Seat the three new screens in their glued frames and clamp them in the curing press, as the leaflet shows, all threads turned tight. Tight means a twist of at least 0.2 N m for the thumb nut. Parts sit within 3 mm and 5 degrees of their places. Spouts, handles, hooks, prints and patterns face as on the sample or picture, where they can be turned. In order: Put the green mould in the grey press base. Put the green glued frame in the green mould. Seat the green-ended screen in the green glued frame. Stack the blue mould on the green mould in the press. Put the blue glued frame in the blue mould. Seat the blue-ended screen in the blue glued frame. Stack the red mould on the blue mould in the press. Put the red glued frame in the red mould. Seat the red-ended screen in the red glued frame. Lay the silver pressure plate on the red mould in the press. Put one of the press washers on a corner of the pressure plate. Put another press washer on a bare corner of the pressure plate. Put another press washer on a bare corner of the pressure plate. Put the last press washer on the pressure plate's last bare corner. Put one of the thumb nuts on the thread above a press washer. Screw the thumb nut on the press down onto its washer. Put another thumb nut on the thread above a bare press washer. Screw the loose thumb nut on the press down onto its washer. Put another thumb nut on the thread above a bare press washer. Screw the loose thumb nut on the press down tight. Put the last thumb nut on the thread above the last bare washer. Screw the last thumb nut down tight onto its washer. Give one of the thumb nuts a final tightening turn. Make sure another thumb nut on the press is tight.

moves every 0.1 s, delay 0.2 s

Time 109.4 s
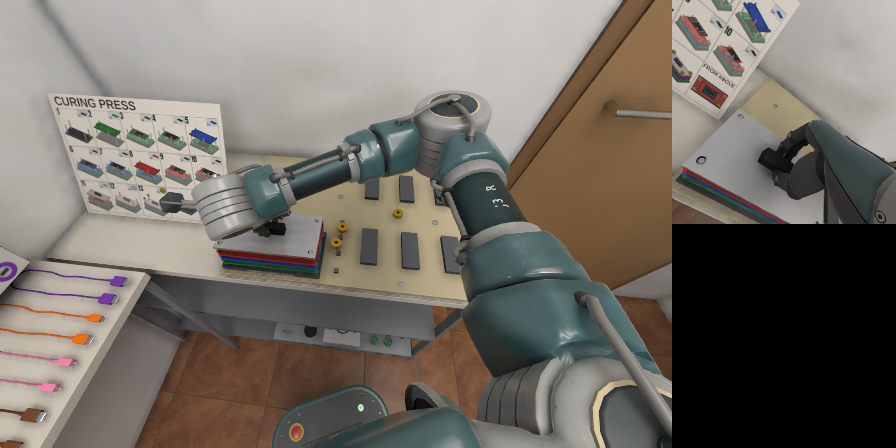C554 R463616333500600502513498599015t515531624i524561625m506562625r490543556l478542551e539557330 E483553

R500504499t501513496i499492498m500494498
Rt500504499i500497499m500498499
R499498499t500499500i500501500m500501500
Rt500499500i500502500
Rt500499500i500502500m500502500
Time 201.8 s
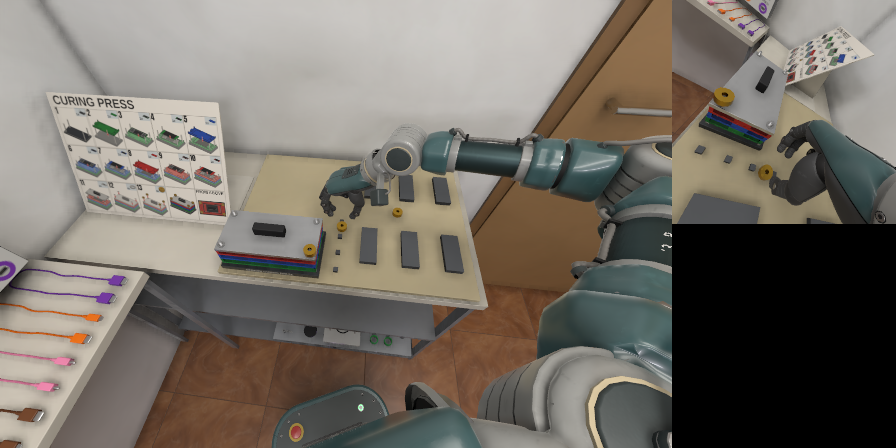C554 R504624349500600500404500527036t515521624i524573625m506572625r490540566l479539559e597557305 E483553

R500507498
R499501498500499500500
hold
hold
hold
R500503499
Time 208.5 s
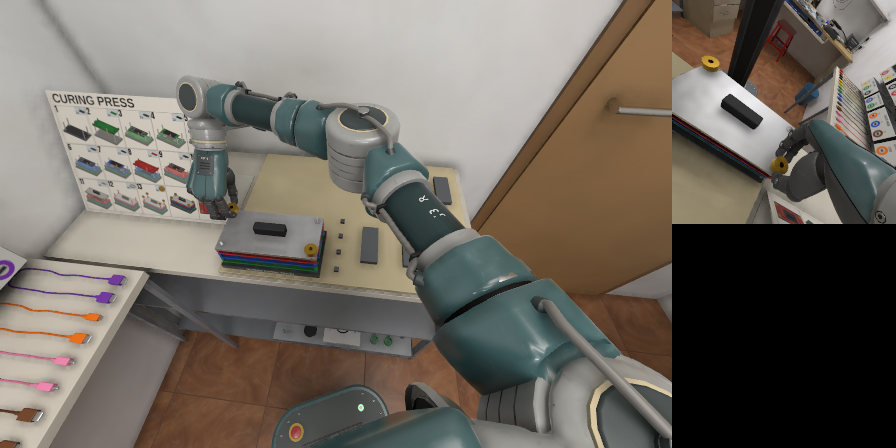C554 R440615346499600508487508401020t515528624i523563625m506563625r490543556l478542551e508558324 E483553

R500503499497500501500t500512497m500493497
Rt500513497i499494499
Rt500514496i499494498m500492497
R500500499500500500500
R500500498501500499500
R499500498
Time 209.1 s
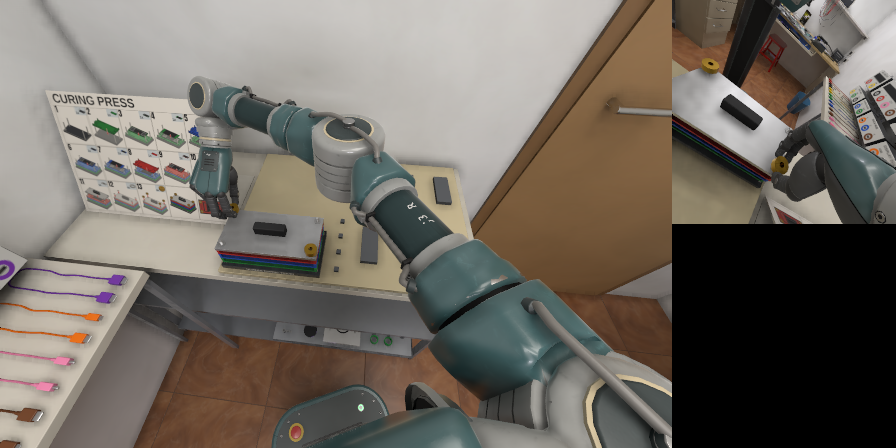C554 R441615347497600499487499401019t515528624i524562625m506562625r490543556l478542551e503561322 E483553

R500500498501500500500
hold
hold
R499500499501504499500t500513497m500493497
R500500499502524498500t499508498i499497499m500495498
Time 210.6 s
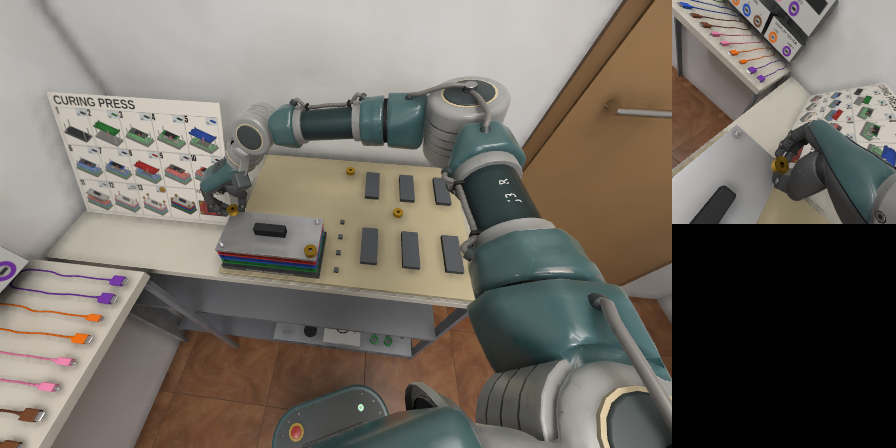C554 R440617347500600501400500504019t513529624i524563625m506563625r490543556l478542551e542553330 E483553

R500501498500534500500t503506499e499510500
R500500498501535500500t503505499e497529502
R500500498501538500500t503507498i499495499m500492497
R499501498500548500500
R499501498501556501500t501505499i499496499m500495498e463523499
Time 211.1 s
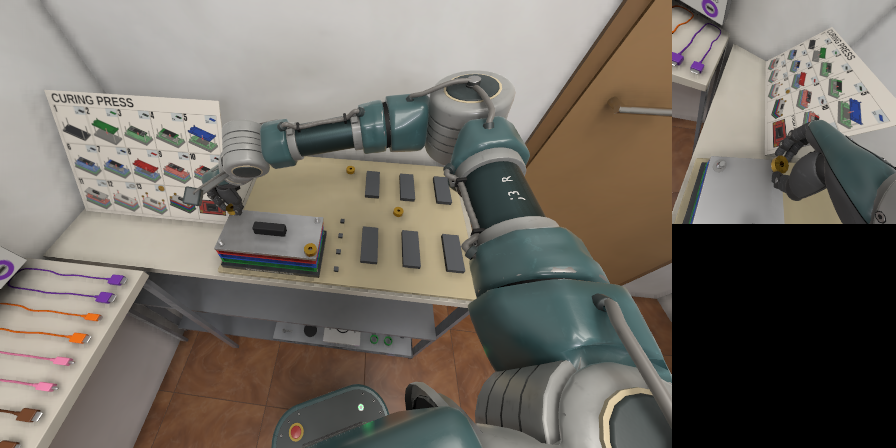C554 R441617346500600501426499567020t515529624i524564625m506564625r490543556l478542551e541554329 E483553

R498501498501559501500t500501500i500499500m500499500
R499500498501545500500t499500500i500501500m500501500
R499500498501501499500t500499500i500502500m500502500
R500500498500461498500t500498500i500503500m500502500e531495503
R503500499500446498500t500497500i500504500m500502500
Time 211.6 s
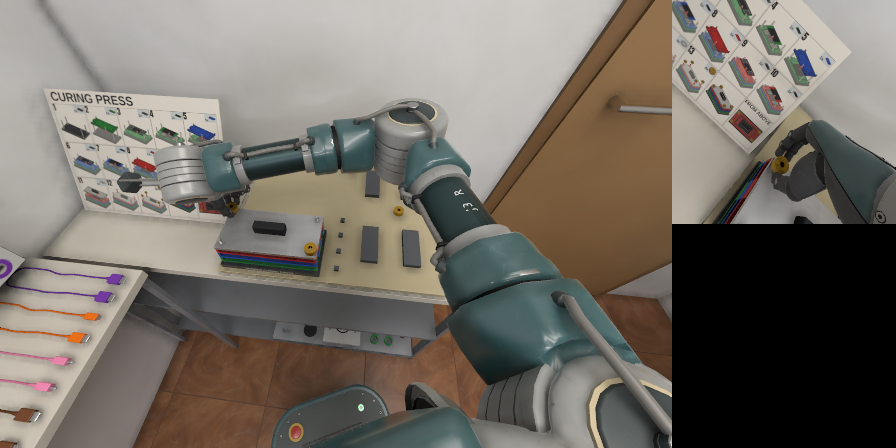C554 R440615346500600502493498600022t514528624i524564626m506566626r490543556l478542551e525559329 E483553

R501500499500445499500m500503500e539492501
R500501499500452500500m500502500e529490500
R499498500500459500500i500501500
R499498500500462500500t501499500r500498503l500499501
R500499500500462500500r500498506l501498505
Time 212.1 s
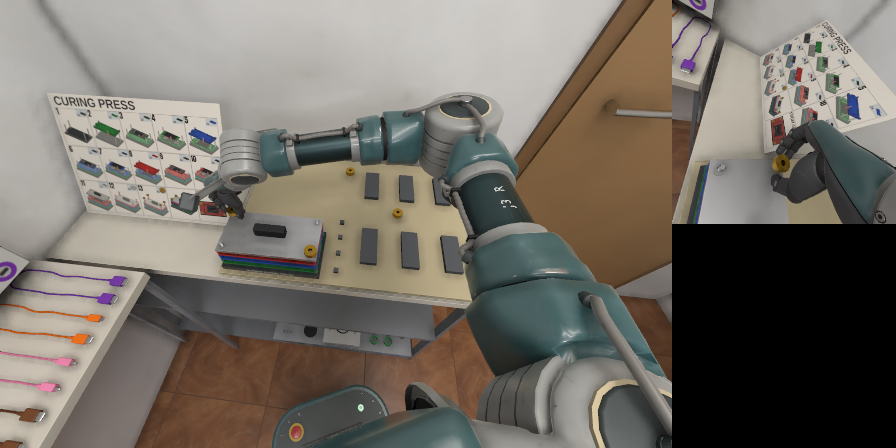C554 R441617346501600502413500549029t514525624i524569626m506569626r490543556l478542551e544557329 E483553

R500500500500463500500r500499504l500498504
R499500500500463499500r500500503
R499499499500460499500r500500502l500499505e480531499
R499499499500455499500e470540496
R500501499500451499500t500503501i500495500m500495500r500499504l501500504
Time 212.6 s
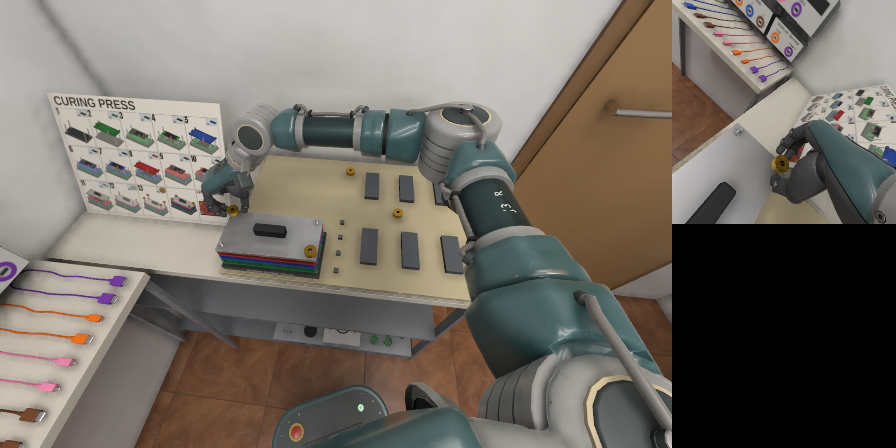C554 R441617347501600502401501489030t515524624i524569626m506569626r490541561l478539555e543560329 E483553

R499500499500446499500t500504501i500494500
R498499499501443498500t500505500m500495500
R499500499501444498500t500502499i499498499m500499499
R500500498500456499500t500506498i499497498m500498498r500501499l500500498e441480484
R501499499500495499500t501510497i499495498m500496498r500500497l501500497
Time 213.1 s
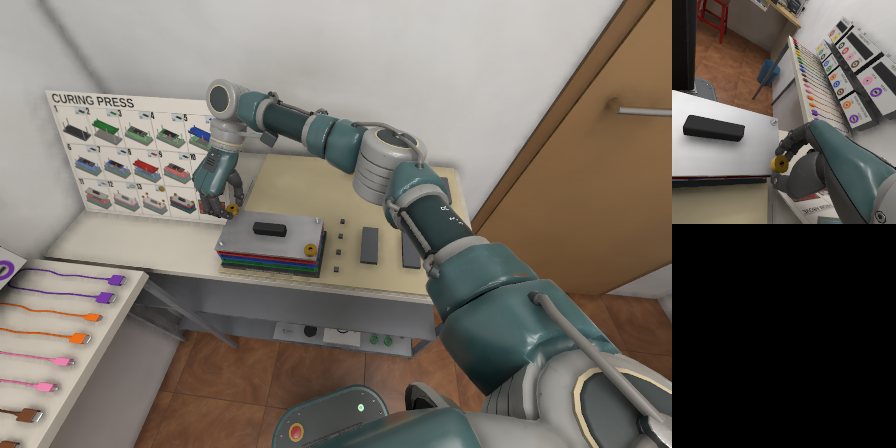C554 R440616347501600502453502412023t515528625i524565626m506564626r490540566l479539560e519568326 E483553

R502498500501534500500t501514496i499494498m500495498
R503499500501553501500i499494499r500500497l501501497
R502499499501557501500t501511497i499495499m500497499r500500497
R501499498501554501500t503511497i499493498m500495498l500500498
R501499498501549502500t503513497i499492498m500493498r500500497l500500498e545494503
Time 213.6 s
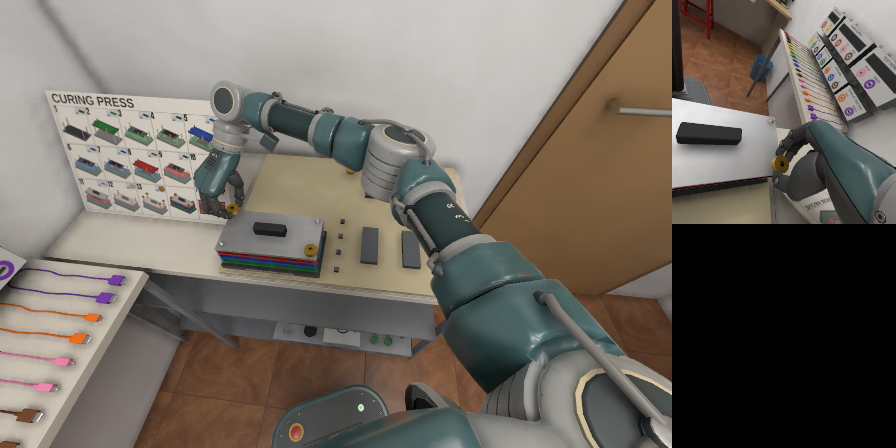C554 R440616347501600501422502437020t514530624i524565625m506564624r490540561l479540556e529568328 E483553

R501499498501546502500t504513496m500493497l500500498
R500499498500543501500r500501497l500501498
R500499497500540501500l500501498e513495500
R500499497501540501500e506516497
R499499497501543501500t504512497r499501499l500501499e495536494
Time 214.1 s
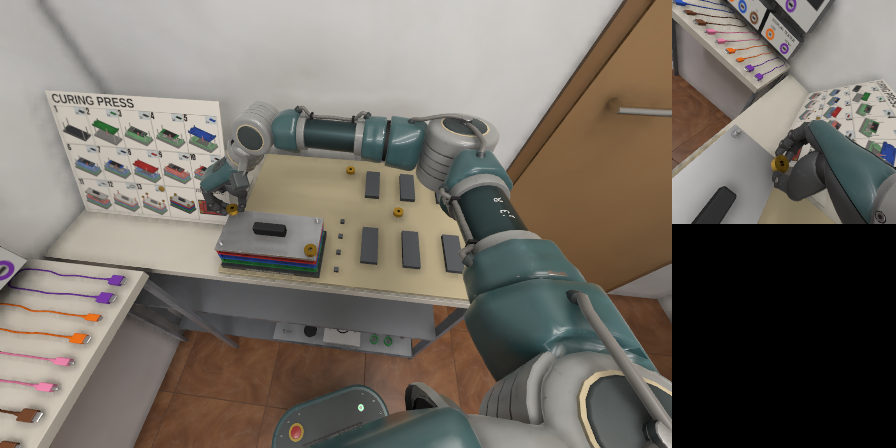C554 R441616347501600501401501515019t514530624i524564625m506564624r490541558l479540553e545564329 E483553

R499499498501547501500e485544491
R499498498501552501500
R498499498501557501500t503510497i498493498m500494498r500501499
R497499498501559501500t501504499i499497499m500498499
R497498498501558501500t499500500i500501500m500501500r500499500
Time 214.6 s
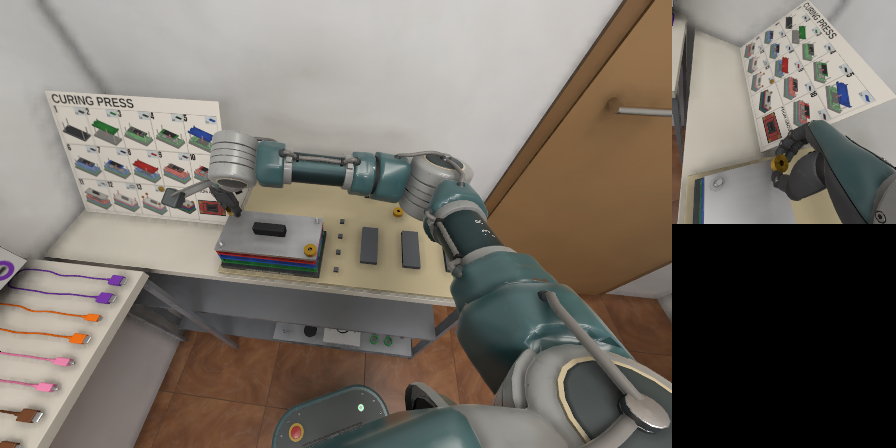C554 R441616346500600500442500581019t515530624i524565625m506563624r490542557l478541552e540579326 E483553

R498498498502540500500t500499500m500502500r500499501
R498498498502517499500t500499500i500502500m500502500
R500499499t501498500i500502500m500501500
Ri500503500m500501500
Ri500502500
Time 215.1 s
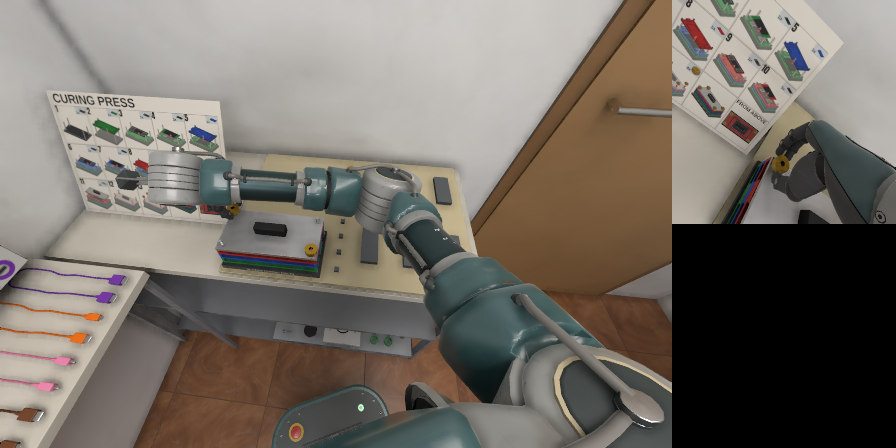C554 R440616346501600502507498600025t515528624i524567625m506567625r490541557l478541552e521583323 E483553

Rt500499500r500500502l500499501
R499499499500491500500t500498500m500501500r500499504l500500503e509495504
R499499500500468500500m500501500l500499504
R501500500500449499500m500501500r500501504
R503500499500442499500r500501504l501498504
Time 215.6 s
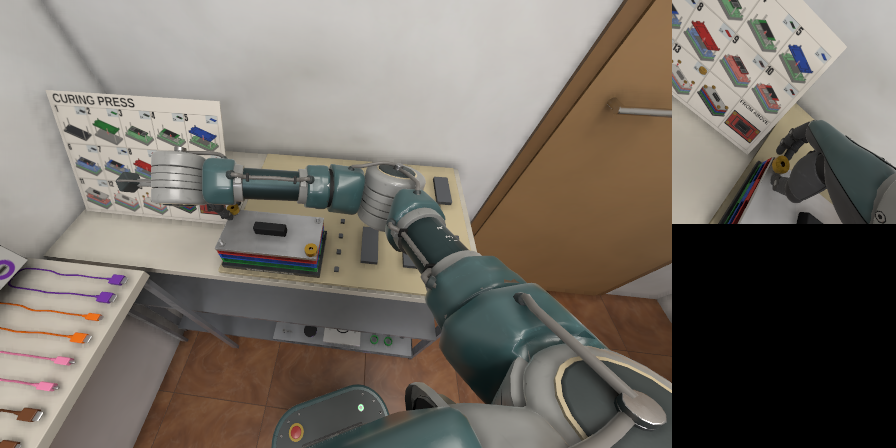C554 R440616346501600502496498600028t515526624i524569625m506568625r490540560l478541554e522582324 E483553

R501499499500443499500m500501500r500500504e542492503
R500499499500448500500r500499503l501499503e530484504
R499499499500452500500
R500499499500454500500
R500499500500456500500
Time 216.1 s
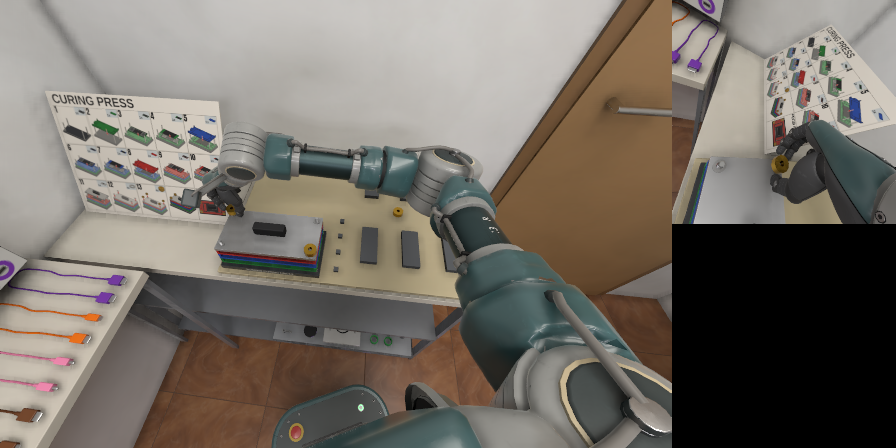C554 R441616347501600502409500542030t515525624i524569625m506569625r490540566l479539559e544575327 E483553

R500500500500456499500
R499500499500454499500
R498499499499452499500t500499500i500499500
R499500499499449499500t500504500i500495500m500496500
R499500499500444499500
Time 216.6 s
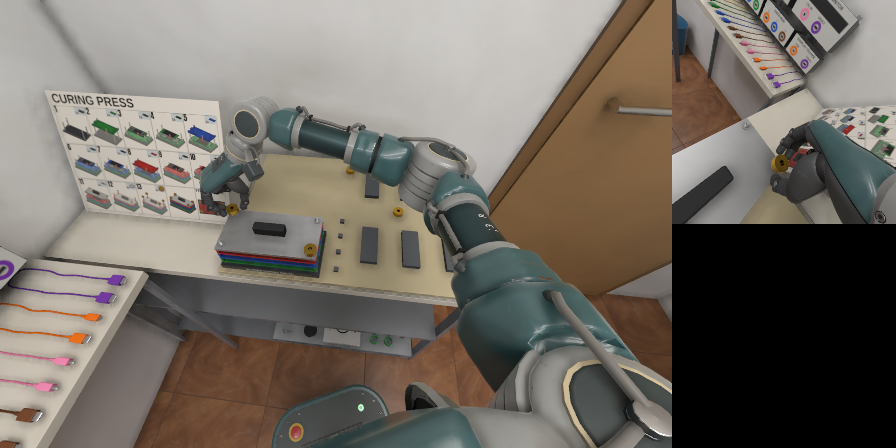C554 R441616347501600502405502468030t515525624i524569625m506570625r490540566l479539559e539575327 E483553

R499500499500443499500i500496500m500496500
R498500499500444499500t500503500i499500499m500501500e429473484
R500499499500466499500t500504499i499496499m500498499
R501498499501509499500t501510497i499494498m500496498r500500497l500501498
R502500499502541500500t501516495i499491498m500493497l501500497
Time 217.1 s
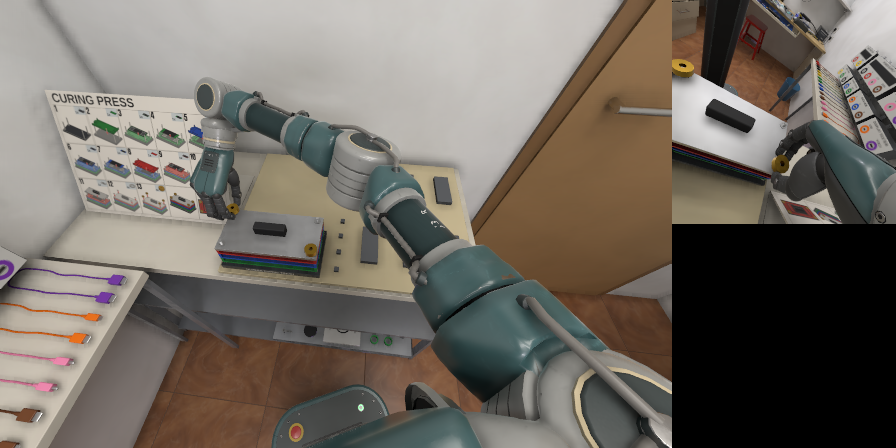C554 R440616347500600501475501403024t515528624i524566625m506566625r490540566l479539559e509568323 E483553

R503499499501555501500r500500497l501500497e566516513
R502499499501557502500t503515496i499491498m500494499r500500497l501500498
R501499498501554502500t504514496r500500497l500500498
R501499498500550502500m500493498r500500497l500500498
R500499498500547502500t505513496r500500497l500500498e532493501
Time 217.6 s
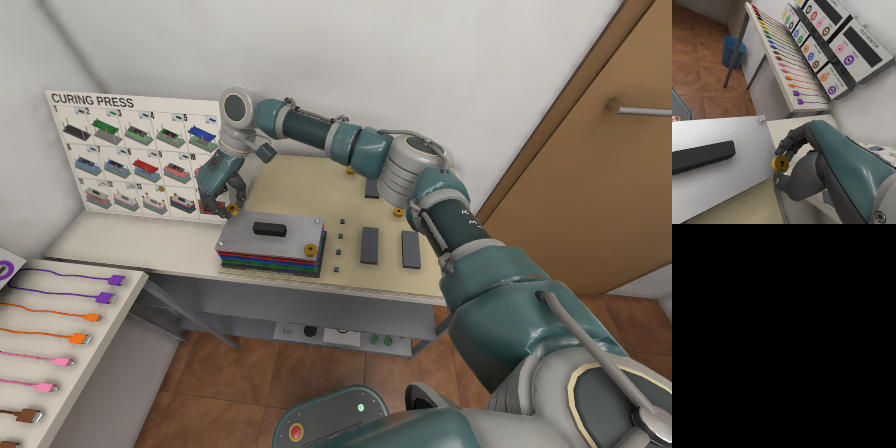C554 R441616347501600502414502450019t513531623i525564625m506564624r490540562l479539556e530572327 E483553

R500499497500545501500t505512497i498492498l500501498e521500499
R500499497501545501500m499494498r500501498l500501498e508522494
R499499497501548501500t505511497e494542488
R499499498501552502500t505510498r500501498l500501499e483539488
R498499498501556502500m500495498r499501499l500501499
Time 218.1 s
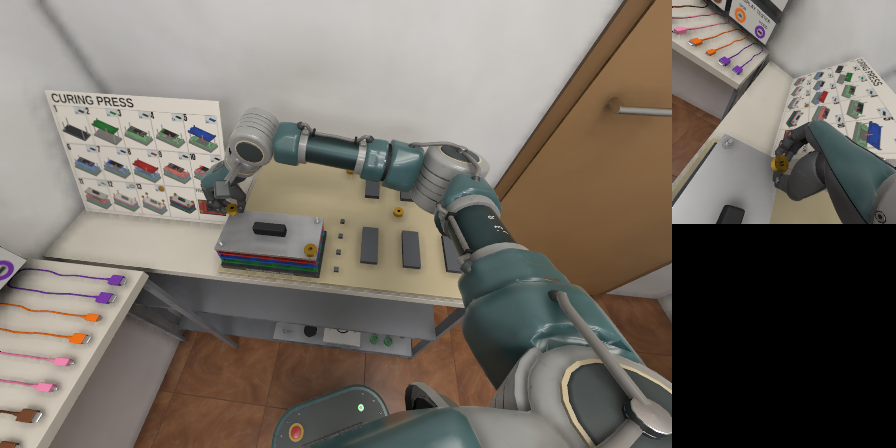C554 R441616346501600501406501533019t514531623i524565626m506564625r490540558l479540552e544576326 E483553

R498499498501559501500t503508498i499493498m500496498
R498499499501560501500t501504499i499497499m500499499r500500501
R497499498501556501500t499500499i500501500m500501500l500499501e451497495
R498499498501520500500t500500499i500502500m500502500e484487503
R499499499501474499500t500499500i500502500m500502500
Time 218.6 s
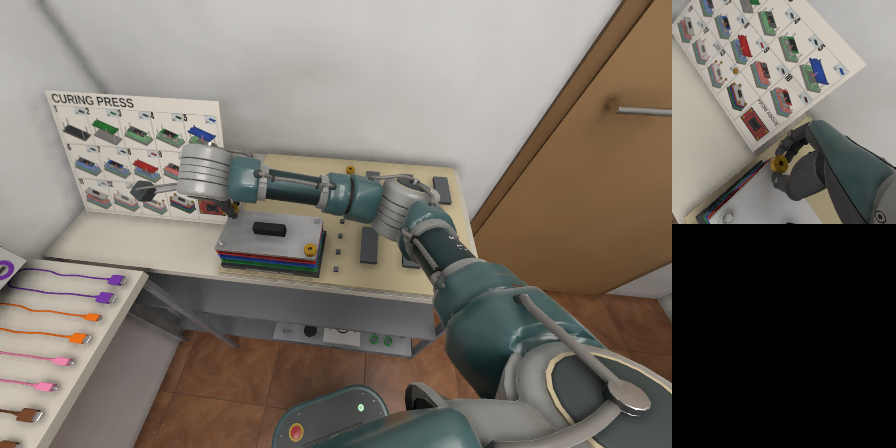C554 R441616346500600501482499598021t514529624i524565626m506564624r490541557l478541551e529588322 E483553

R502499500501448499500t500498500i500503500m500501500e543499505
R502499500501441499500t500497500i500503500m500502500
R500499500500444499500
R499499500500448500500i500502500r500500502l501499502
R499499499500450500500t501499501r500500504l501499504
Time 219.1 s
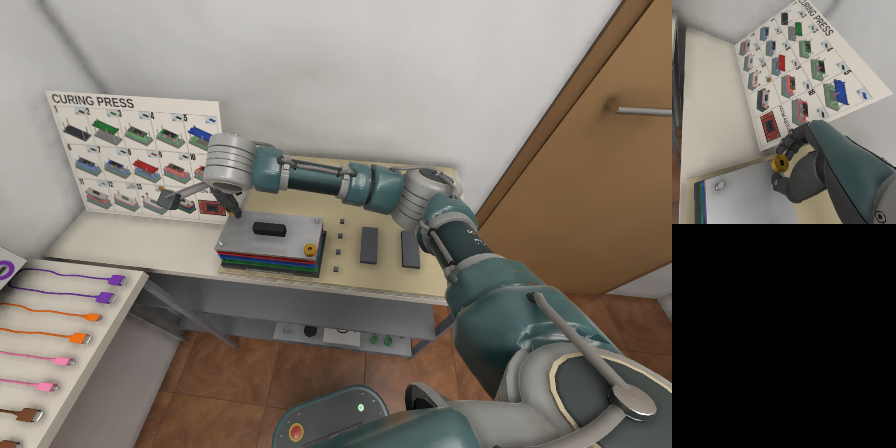C554 R441616346501600501423500564028t514526624i524569626m506568625r490541558l478540552e540584324 E483553

R499499500500452500500m500501501r500499503l500499503
R499499501500453500500i499500500r500500502l500500502
R499499500500451500500r500500502l500500502
R499499499500449499500t500501500i500498500m501499500r500500505l501500504
R499499499500447499500t500505500i500494500m501494500
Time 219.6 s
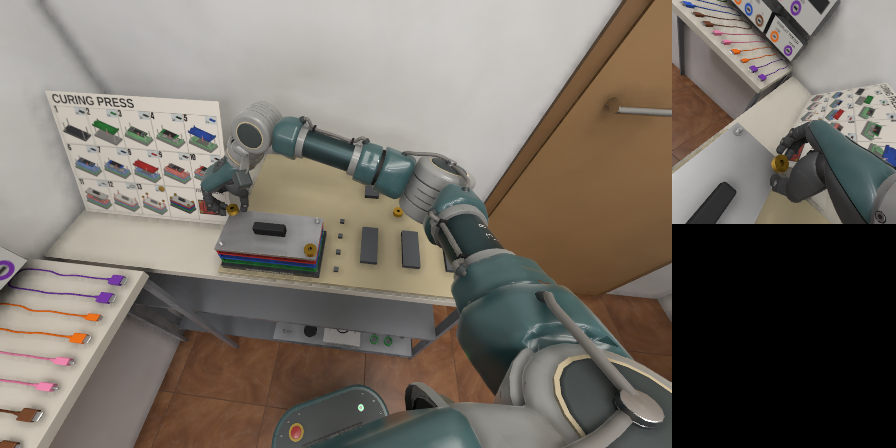C554 R441616347501600501402501478030t515525624i524570626m506569626r490541562l478539556e538580325 E483553

R498500499500444499500t500505500
R498500499500443499500t500502499i500498499m500499499
R499501498500444498500t500506498i499497498m499498498r500500498l500500499e432468486
R500500498500456499500t501511497i499495498m499496498r500500497l500500497e444468485
R500498499500478499500t501515496i499494499m500494498l501500497
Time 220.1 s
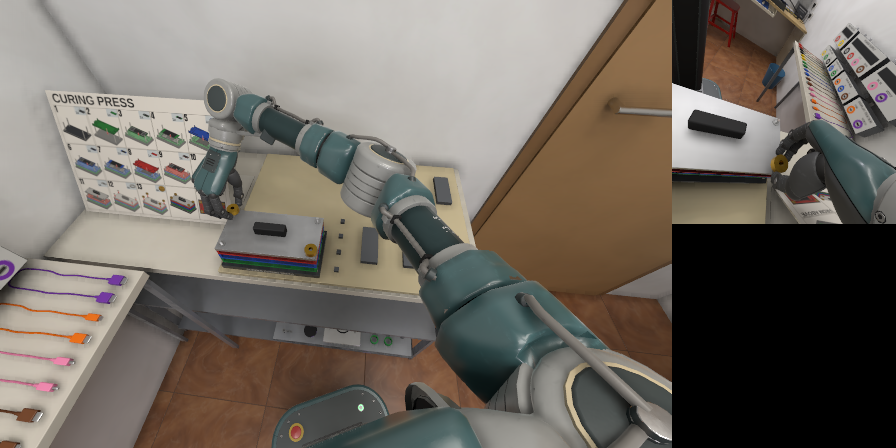C554 R440616347501600501468501405023t515528624i524566625m506565625r490540566l479539560e508570323 E483553

R501498499r500500497
R501499499501499500500t500516495i499492498m500494498r500500497l501501497
hold
R501499498t499513496r500500497l500500498
Rt499510498i500494499m500496499r499500497l500500498
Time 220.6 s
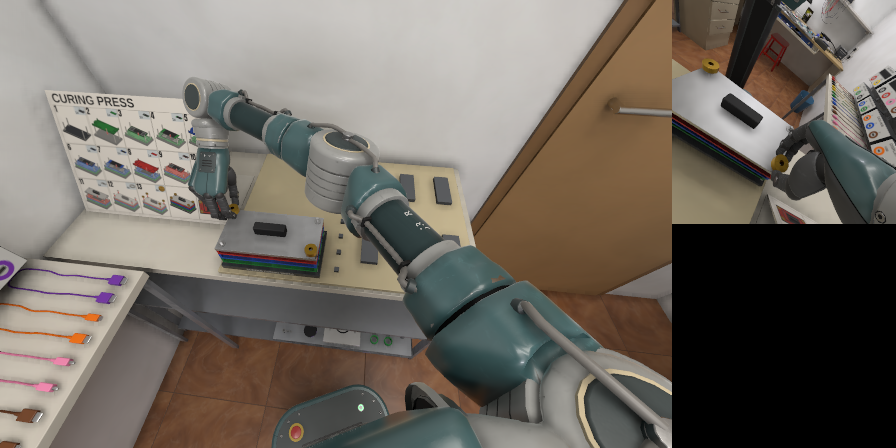C554 R440616347501600501488501401020t516530624i523565625m506564624r491540561l479540555e501565320 E483553

Rl500500498
R501499499501510500500r500501498l500501498e513499506
R501500499501531500500t499510497i499496498r500501498e541504516
R502500499500548501500t499507498i499497499m500497499l500501499
R502499499500556502500t501507498r500501499l500501499
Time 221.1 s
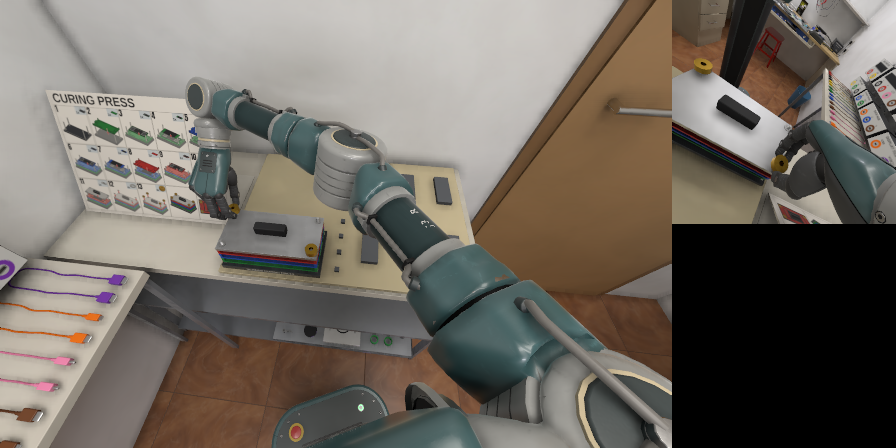C554 R441616347502600502468503405020t515530624i524565625m506564625r490541558l479540552e510566324 E483553

R501499499500557502500t502508498
R500499498500554502500t503510497i499495499m500494498r500501499
R500499498501550502500t503511497m500493497r499501499
R500499498501546502500r499501499
R500499498500543502500i499494498e521499499
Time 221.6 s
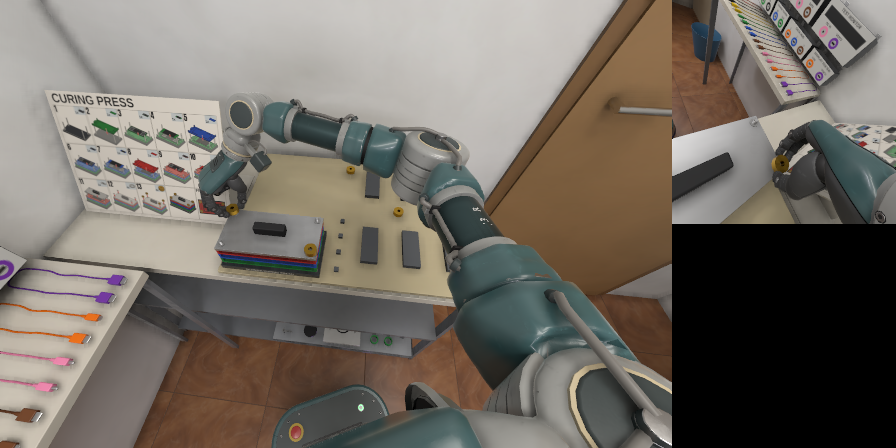C554 R441616347502600501406502467020t514530624i524565625m506565625r490542556l478541551e535571328 E483553

R499499498500543502500t503510497e511518495
R499499498501546501500t503511497r500501500e497539490
R499498498501550501500e484546487
R498498499501554501500t504512497m499492497
R498498499501557501500
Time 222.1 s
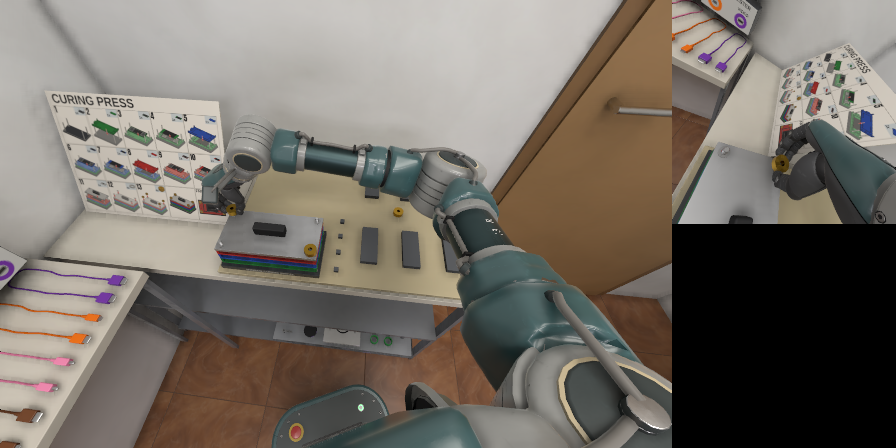C554 R441616346501600501417500556020t514531624i524565625m506565625r490543556l478541551e542583324 E483553

R498498499501559501500t501506499i499497500m500497499
R497499499501560501500t499500500i500501500m501501500e449501494
R498498499501530500500t499499500m501502500e475490501
R499498499501482499500t500499500i500502500m500502500
R502499500500451499500t501498500i500503500m500501500
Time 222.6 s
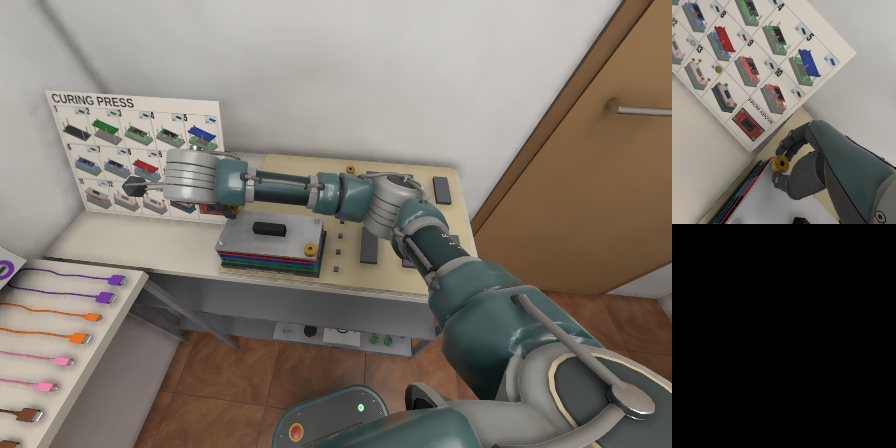C554 R441616346500600501493499600023t514529624i524566625m506567625r490543556l478541551e524585323 E483553

R502499500500442499500t500498500m500502500
R501499500501443499500
R499499500501447500500t500498500r500498503l500500502
R499499500500450500500t501498500r500499503l500499503
R500499500500452499500t501498500r500498506l501498506
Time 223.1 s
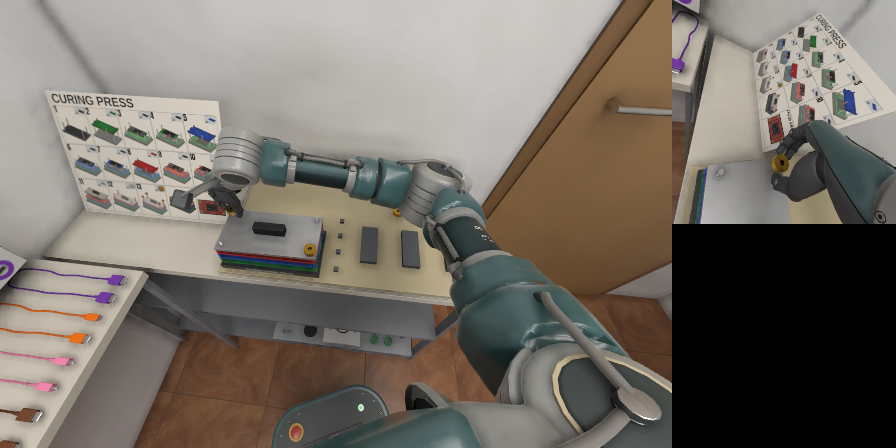C554 R441616346501600502414500551028t514526624i524569625m506569625r490543557l478541552e542582325 E483553

R500499501500453499500r500500504
R499499500500451500500r500500502l500500503
R499500500499450500500i500501500r500500502l500500502
R498500499500448499500t500505500i500496500m500495500r500499504l500500502
R498500499500444499500l501499502
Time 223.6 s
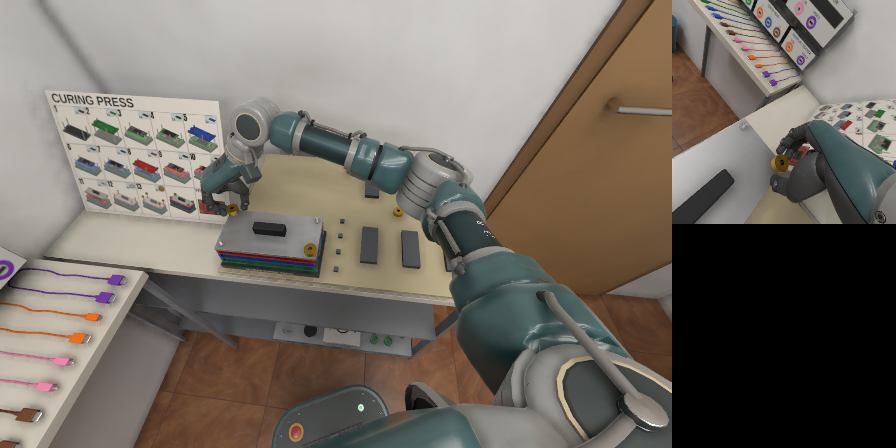C554 R441616347501600502404501473030t515525624i524569625m506569625r490541562l478540557e539579326 E483553

R498499499500442498500t500505500i500495500m500495500
R499500498500444498500t500501500i499500500m500500499e431470488
R500500498500459499500t501507498i499497499m500498499r500500498l500500498e449470488
R501499499501500500500t501514496i499495498m500495498r500500497
R502499500501537500500t501516495i499493498m500494498r500500497l501500497
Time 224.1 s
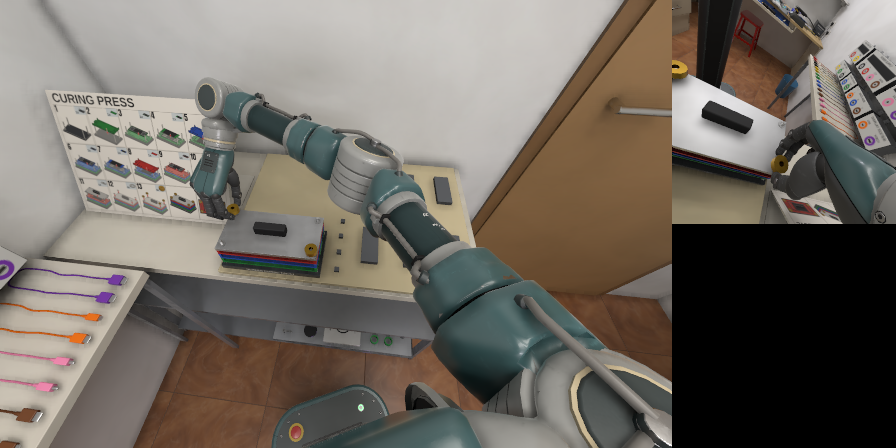C554 R441616347501600501477501403023t516528625i523566625m506565625r490540566l479539559e506567322 E483553

R503499499501554501500t500517495i499492498m500494498r500500497l501501497e564517514
R502499499501557502500t503516495r500500497
R502499498500554502500m499493498r500500497l501500498
R501499498500551502500t504515496m499492497r500500497l500500498e544500502
R500499498500548502500t504514496l500500498
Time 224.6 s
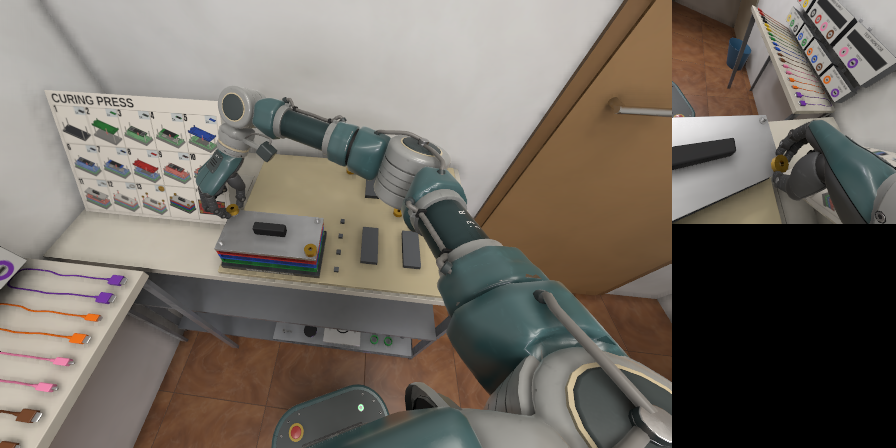C554 R441616347501600502416502446019t514530624i524565625m507564625r490540561l479540555e529572327 E483553

R500499497501545502500t504513496m500493497r500501497l500500498e524500499
R500499497501544502500i499493498l500501498e511518495
R499499497501547501500t504512497e497539489
R499499498500552501500r500501499e485542487
R499499498500556502500t504511497m500494498l500501499
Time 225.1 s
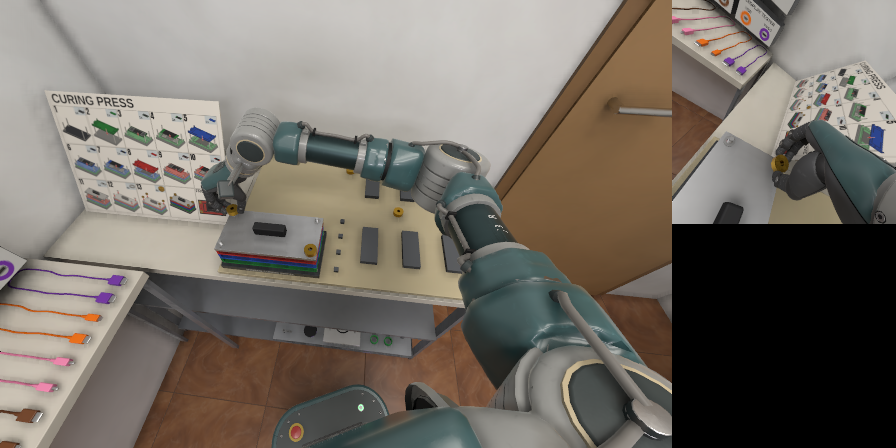C554 R441616346501600501404500529019t514531624i524565625m506564625r490541557l479540552e544575326 E483553

R498499498501558501500
R497499498501559501500t501505499i499497499m500497499
R497499498501560501500t499500500i500501500m500501500l500499501e449500494
R498498498502545500500t500499500r500499500e461490498
R498498499502521499500t501499500i500502500m500502500
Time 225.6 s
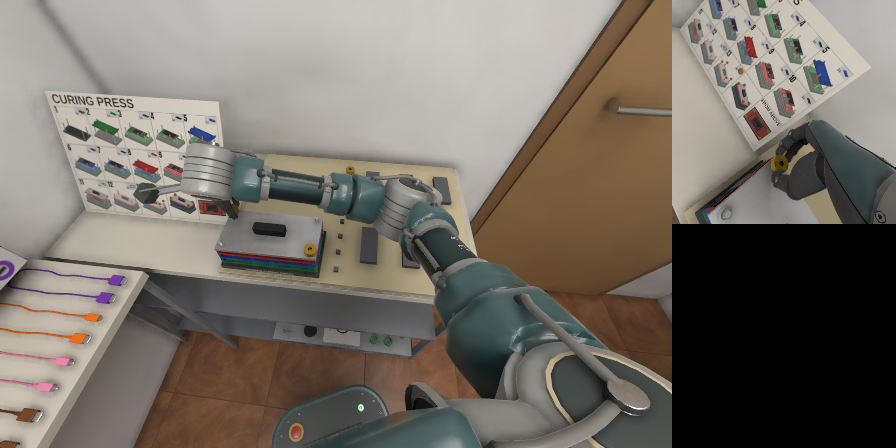C554 R440617346500600500489500599021t514529624i524566625m506564625r490542557l478541551e524588321 E483553

Rt501498500i500502500m500501500
Rt501498500i500503500m500502500
Ri500501500m500502499
Rt500498500r500500501l501500501
R500500499500494500500m500501500r500500504l501498502
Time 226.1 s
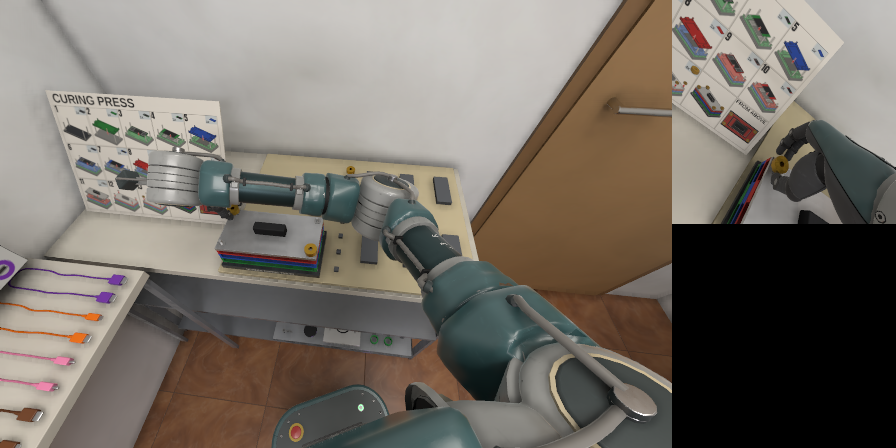C554 R440616346501600502507498600027t515527624i524569625m506567625r490541557l478540552e520586321 E483553

R500500499500473500500i500501500r500499504l501499505
R501500499500452499500t500499500r500500506
R502500500500443499500l500500503e549492508
R501499499500442500500r499501503l500500502
R500499499500446500500r499500502l500500502e534488504
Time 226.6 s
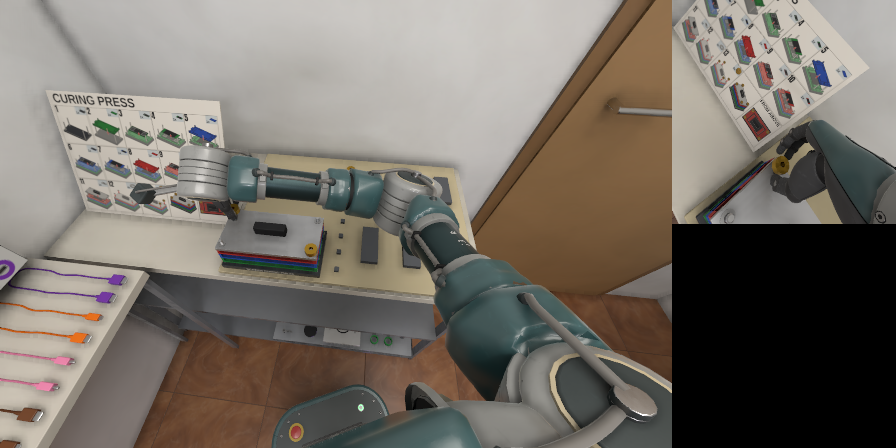C554 R441617347501600501450499587030t515525624i524569625m506569625r491540563l479539557e534584324 E483553

R500499499500450500500r500500502e521483505
R500499500500453500500l500500501
R500498500500454500500
R499498500500454500500m500501500
R499499500500453499500
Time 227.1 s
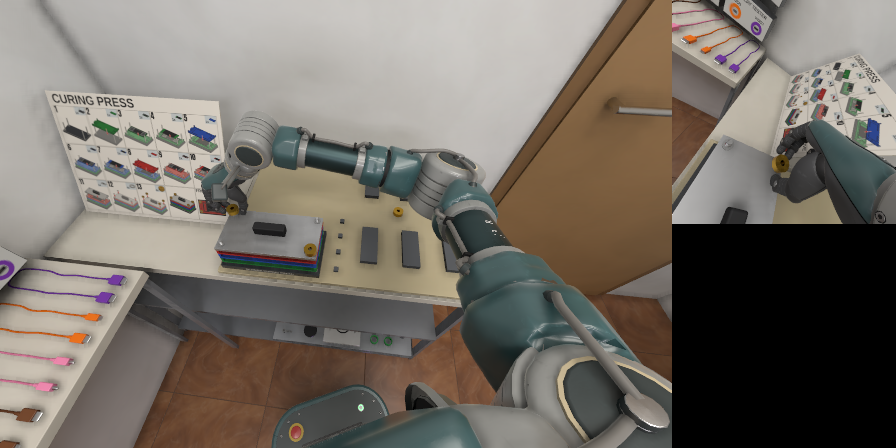C554 R441617347501600502402501520030t515525624i524570625m506569625r490541566l478539559e544578326 E483553

R499500500500452499500
R499500499500448499500t500505500i500496500m500496500
R499500498500444499500
R498499499500443499500i500496500m500496500
R498500498500444498500t500501500i499500500m501500500e428472485
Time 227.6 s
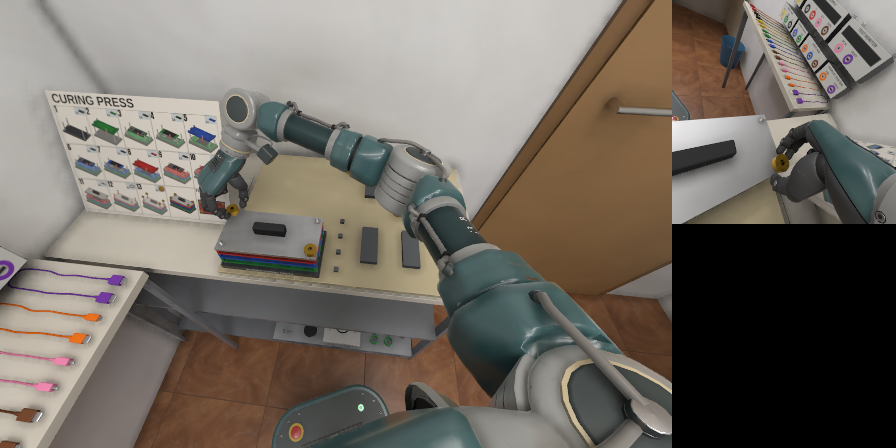C554 R441616347501600502425502434026t515527624i524568625m506568625r490541566l478539559e530576326 E483553

R499500498500466498500t501506498i499497499m500498499r500500499l501500499
R501499499501509499500t501513496i499494498m500495498r500500497l501500497
R503500499501541500500t501517495i499493498m499494498e552515514
R504499499501555502500r500500497l501500497
R502499498501557502500t504515496i499492498m500494498r500500497l501501498
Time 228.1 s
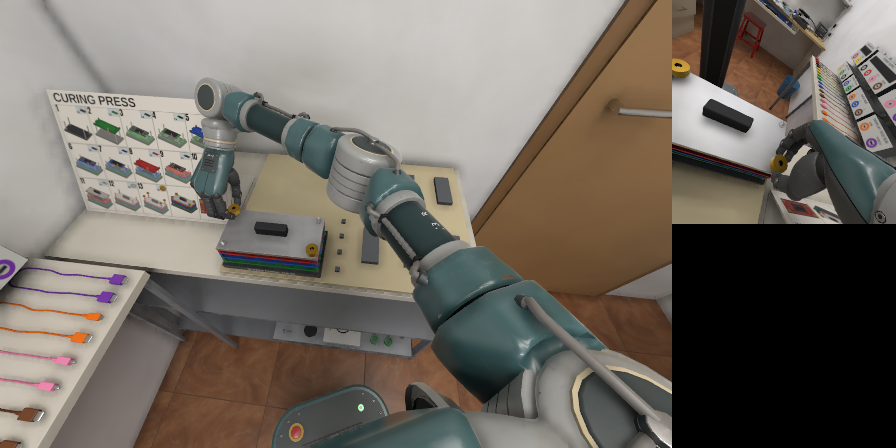C554 R441616347501600502450502413020t513530624i524566625m506564624r490541563l479539557e517571325 E483553

R501499498500555502500t505514496i499491498l500501498
R500499498500551502500r500500497l500500498
R500499497500548501500l500500498
R499499497500547501500t505514496r499500497l500501498e518513495
R499499497501547502500e503531490
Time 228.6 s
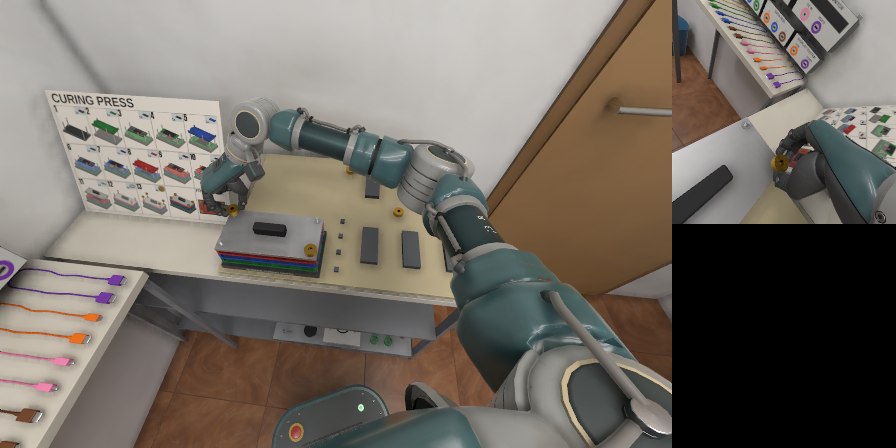C554 R441616347501600501401501485019t513531624i524566625m506564624r491540560l479540554e539576327 E483553

R499498497501549502500e494531490
R498498498501551501500t505513496r500501499l500501499
R498499498501554501500
R497499498501558501500t504510497i498493498m500495498r500501499
R497498498501560501500t501504499i499497499m500499499r500499500
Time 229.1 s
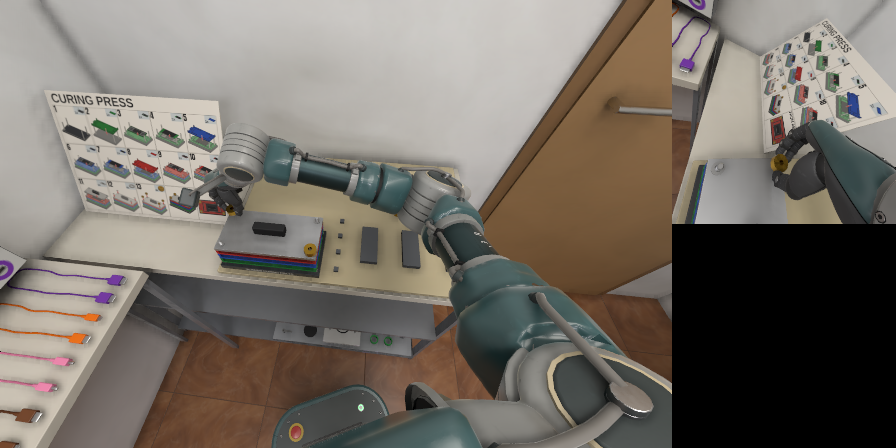C554 R441617346501600501435500576019t515531624i524566625m506564624r490541557l478541552e538587323 E483553

R496498498501554501500t499500500i500501500m500501500l500499501e453496495
R497498499502515500500t499500500i501502500m500502500e488487504
R499498500502470499500t500499500i501503500m500502500
R502499500500447499500t501499500i500503500m500502500
R502499500500442499500t500499500
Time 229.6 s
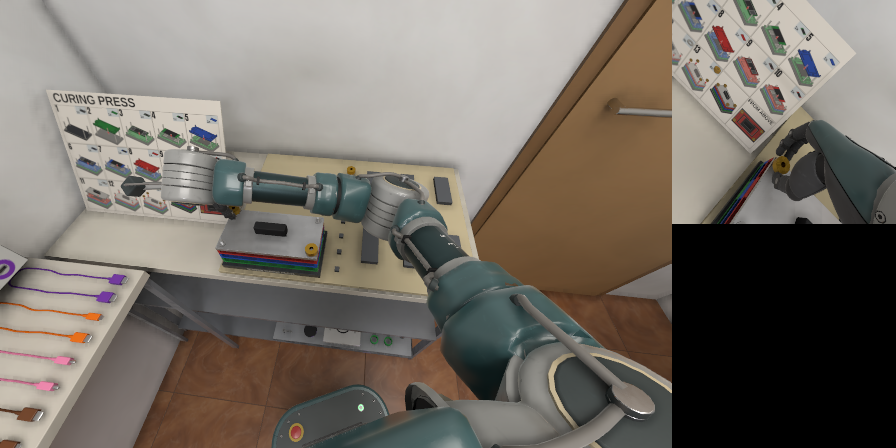C554 R441616346501600502483499599024t514528624i524567625m506566625r490540557l478541552e525587322 E483553

R500499499501444500500t500499499m500501500
R499499499501448500500t500498500r500500502l501500502
R499499500500451500500t501498500m500501500r500501504
R499499500500452500500r500500504l501498503
R499498500500452500500t501498500r500499504l501498503
